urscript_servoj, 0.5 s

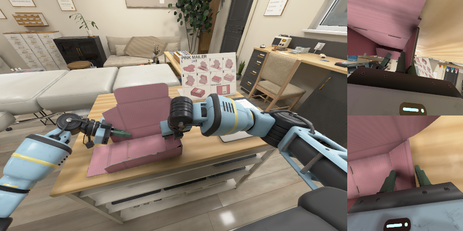R joints 103 30 -76 109 -122 91 -109, 540 -96 52, 37 5 -93, 6 -100 -3, 51. L joints 81 29 -42 74 -77 74 -65, 602 100 46, 0 -86 -50, 100 1 -1, 3. Torso joints 368. Base. Head -14 41. Camera 210 -20 458, 74 -18 -65, -24 -97 0
servoj([1.8038, 0.5307, -1.3307, 1.9103, -2.1344, 1.5895, -1.9019]) # right
rq_move(137) # right
servoj([1.4083, 0.5016, -0.7335, 1.2959, -1.3439, 1.2950, -1.1342]) # left
rq_move(249) # left
set_torso([0.368])
set_base([0.000, 0.000, 0.0000])
set_head([-0.2445, 0.7078])

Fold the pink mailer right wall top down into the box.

servoj([1.7872, 0.5389, -1.4101, 1.9314, -2.3215, 1.5534, -1.8420]) # right
rq_move(210) # right
servoj([1.4086, 0.4969, -0.7354, 1.2860, -1.3415, 1.3025, -1.1466]) # left
rq_move(255) # left
set_head([-0.2423, 0.7071])
